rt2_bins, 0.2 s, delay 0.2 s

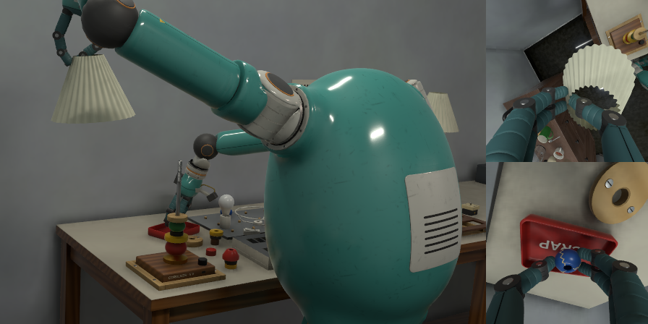R 609 -40 38, 29 17 -94, -50 87 1, 29, tips 0 -24 145, 12 22 146, -12 22 146. L 391 424 502, 13 17 -98, -61 -76 -22, 0, tips 0 9 145, 12 -6 147, -12 -6 146. Base. Camera -885 1181 601, 70 -69 -19, -69 -72 7

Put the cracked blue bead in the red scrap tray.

0 128 128 125 128 128 128 227 128 128 128 128 128 128 128 128 128 128 128 128 128 128 128 255 128 128 128 128 128 128 128 128 128 128 128 128
